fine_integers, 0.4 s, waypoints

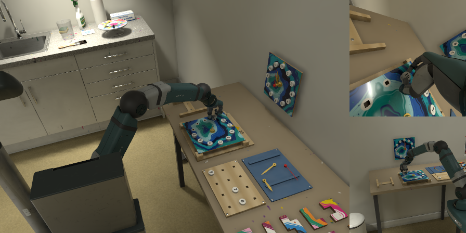R 348 -611 34, -3 5 -100, 43 -90 -6, 9, tips 18 29 106, 18 64 108, 7 43 68. Base. Camera -626 -186 872, 77 -17 -61, -28 -96 -9
34839,-61075,3374,-30098,-6855,239,941,1795,2925,10637,1813,6387,10845,656,4344,6845,0,0,0

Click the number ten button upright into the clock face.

34948,-60940,3289,-28981,-6608,589,628,1761,3055,10532,1867,6010,10698,652,4340,6884,-49,0,0
